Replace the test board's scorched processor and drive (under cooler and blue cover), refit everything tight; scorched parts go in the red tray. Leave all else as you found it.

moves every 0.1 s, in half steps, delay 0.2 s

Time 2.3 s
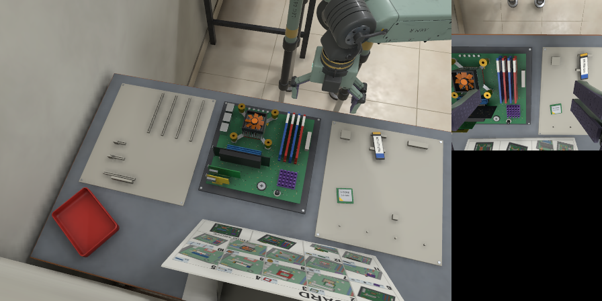C564 R542677365500600500597500476120e623645393

hold
B501498500
B502493500
B504485500
B506478500
B508471500
B509467500
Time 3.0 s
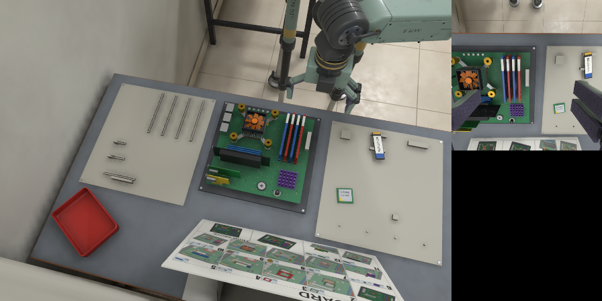C564 R536676365500600500597500476120e617645393

B509464501
B510461501
B511461500
B511462500
B510465500
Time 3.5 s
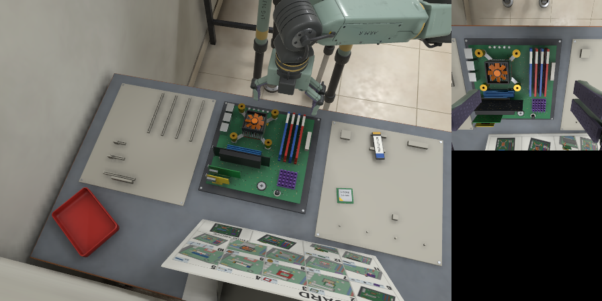C564 R513677365500600500597500476120e596645393

B508468500
B507473500
B505479501
B504486500
B502493500
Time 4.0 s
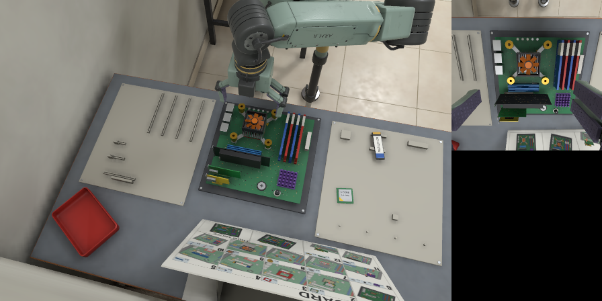C564 R498677365500600500597500476120e579645392

hold
hold
hold
hold
R499502503500480500460
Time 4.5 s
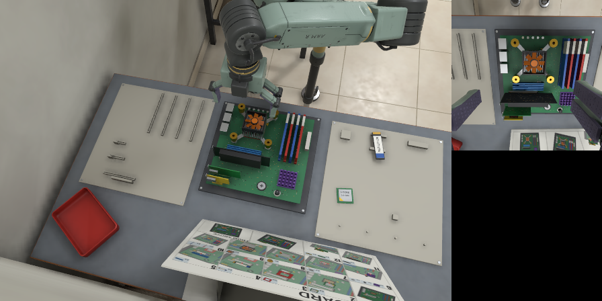C564 R497677364500600500597500476120e578645392

R498504505500456500460
R495506510500426500460e501482516
R494508515500402500460e501496504
R494510515500390500460e503494508
R493510515500390500460e502490512
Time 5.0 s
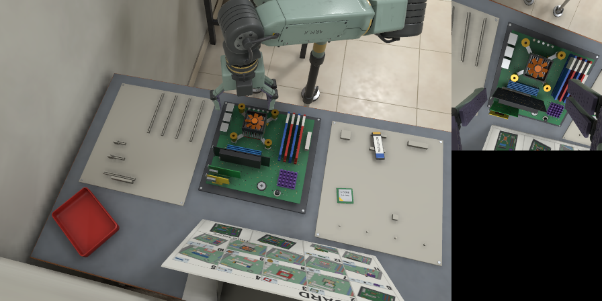C564 R496678367500600500593500537095e578642395

R493510515500388500500e503500503
R493510515501388502500e501504497
R494510515501388502500e502502499
R494510515500388500500e500502500
R493510515500388500500e499504496
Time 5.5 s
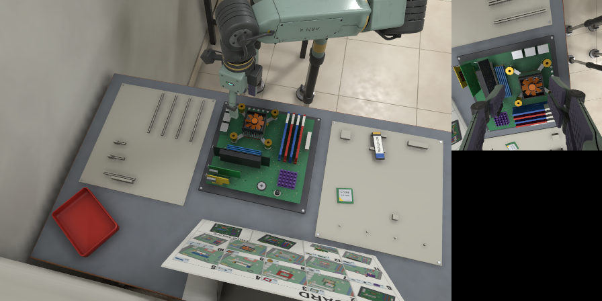C564 R494681371500600500513500599060e578641396

R493510515500390500500e501504496
R494508515500390500500e500506494
R494508515500390500500e501504496
R492510513501390502500e499512490
R494510513501396502500e500524481
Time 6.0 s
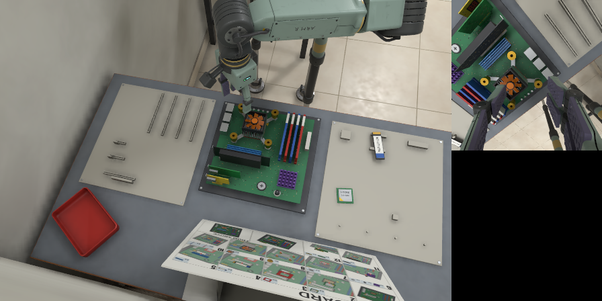C564 R492683375500600500428501570060e578642395

R495508510500416500500e499526477
R496504508500444500500e498510488
R498502505502468499500
R501502502502488499500
hold
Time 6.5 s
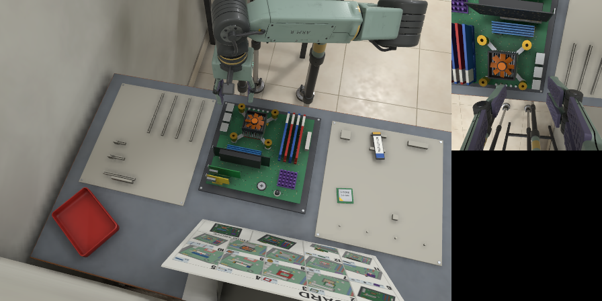C564 R491685377500600500401500510060e578645392

R500500500500500500500
hold
R504504505500500500466
R509512514
R512532523500498500500
R514558529
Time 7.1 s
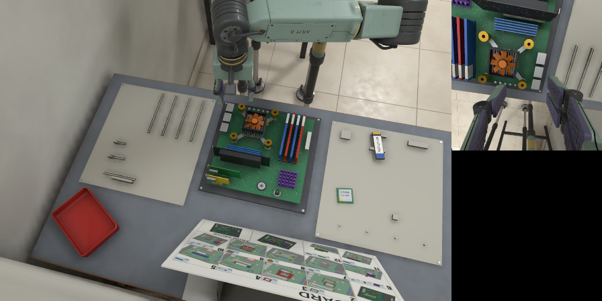C564 R492686378500600500400500509055e579645393

R512570523500498500500
R506566511
R501556504
R500538500e504520492
R500520500
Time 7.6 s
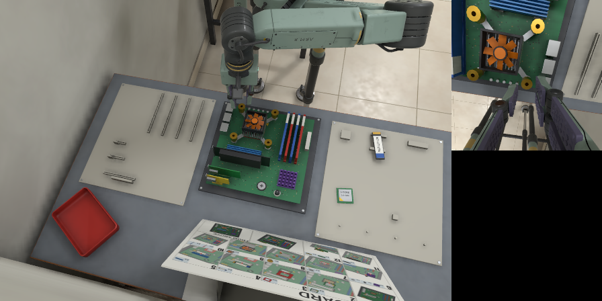C564 R494702383500600500400500507026e583651394

hold
hold
hold
R499500498500498500484
R499500498500494500500
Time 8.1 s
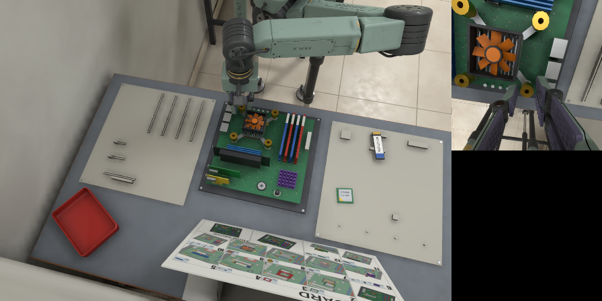C564 R494705383500600500400500507026e584653394

R500500500500488500500e504504499
R500500500500478500500e502512493
R500500500500452500500e502502499
R500500500500424500500e502502499
R500500500500410500500e500500500
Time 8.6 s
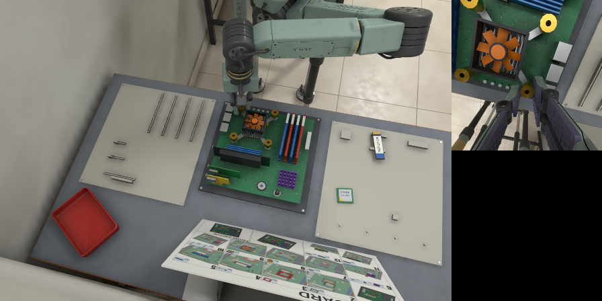C564 R494705383500600500401500486018e584654393

R500500500500412500510e503500501
R500500500500446500504
hold
hold
R500500500500506500500
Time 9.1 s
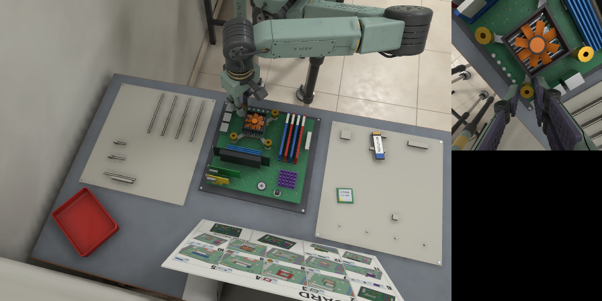C564 R494705383500600500425500434021e584653394

R500498500500538500500
R501496497500568500500e499546471
R509496489500550500500
R513498481500520500500
R504500482
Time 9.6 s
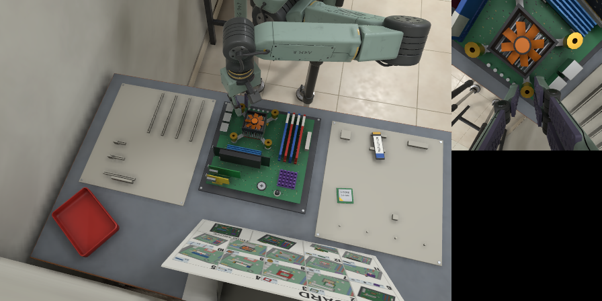C564 R495705382500600500407500463022e584660390

R491500492
R482500521
R481500543
R490500539
R505500515
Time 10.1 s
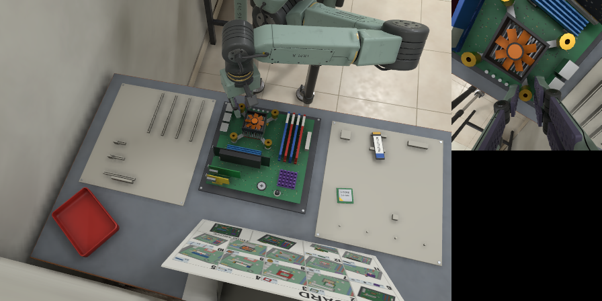C564 R493705384500600500407500465022e582658389

R519500481
R521500457
R511502464
R493502486
R481500519e485492486
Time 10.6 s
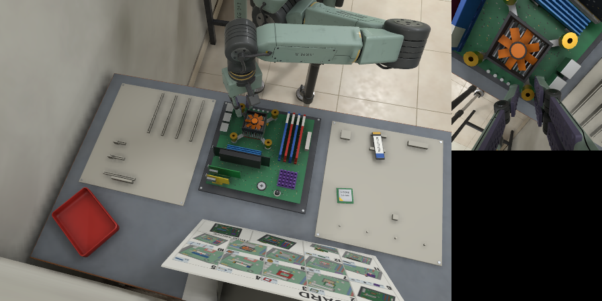C564 R496705380499600500406500465021e584660390

R481500543
R490500537
R507500514
R519500481
R521500457
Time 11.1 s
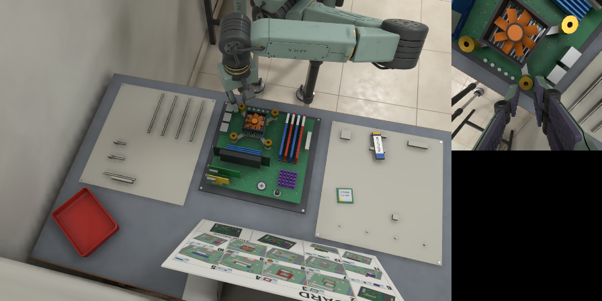C564 R494705386499600500406499465023e583659389

R511500464
R493500486
R481500519
R481500543
R490500537
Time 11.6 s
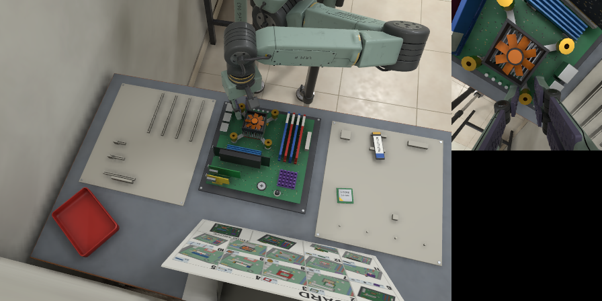C564 R494705381500600500407500464022e583659389

R507500514
R519500481
R521500457e514522504
R511500464e502516495
R495500485
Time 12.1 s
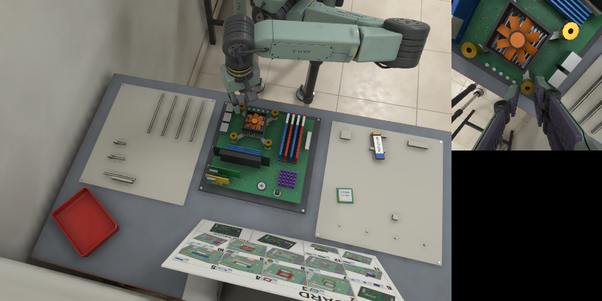C564 R495705382499600500406499465022e584660390

R481500519
R479500543
R490500537
R507500514
R521500480
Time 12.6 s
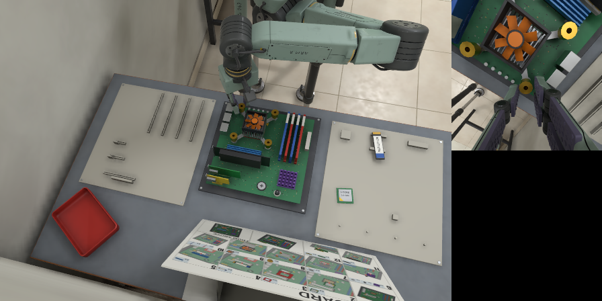C564 R493705386500600500407500464021e582658388

R521500457
R510502463
R495502485
R481500519
R479500543
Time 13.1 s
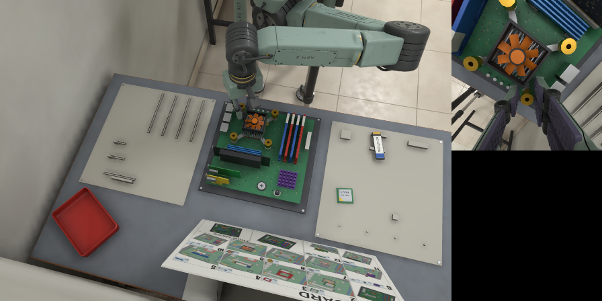C564 R495705380500600500407500464021e584661389

R490500537
R506500513
R521500480e515520507
R521500457e514522504
R511500464e501510497
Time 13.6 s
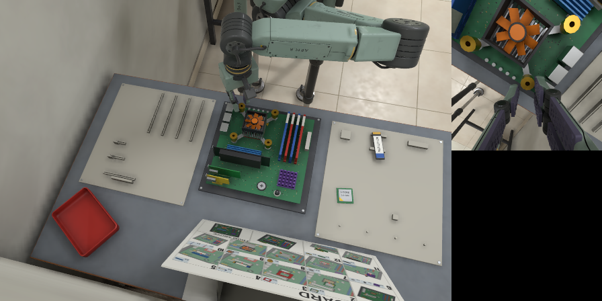C564 R495705383499600500406499465022e583660389

R493500486e490496491
R481500519e483488489
R481500543
R490500537
R507500514
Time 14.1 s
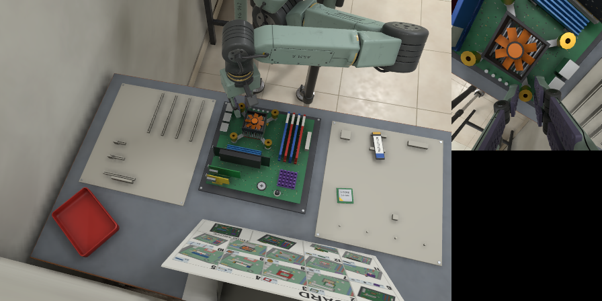C564 R493705384501600500407501464022e582659388

R521500480
R521500457
R511500464
R495500485
R490500508
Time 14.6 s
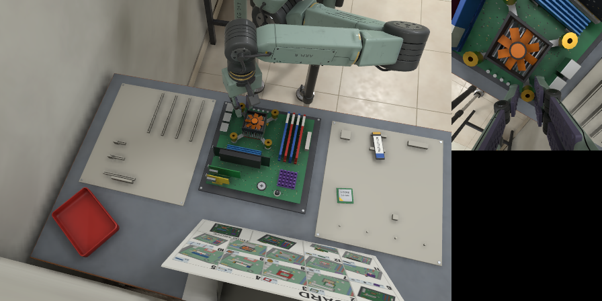C564 R495705380500600500407500464021e584661389

R495500523
R496500520
hold
hold
hold
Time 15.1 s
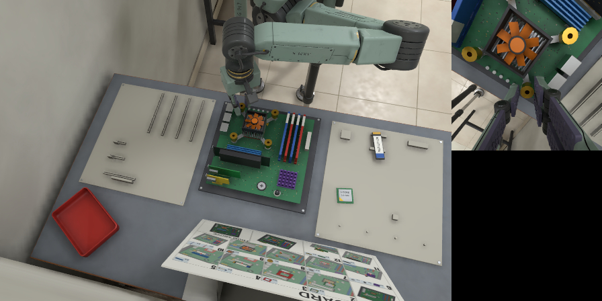C564 R494705383500600500407500464021e583660389

R509500489
R516500478
R504500482
R492500494
R482500521
R481500543e486490490
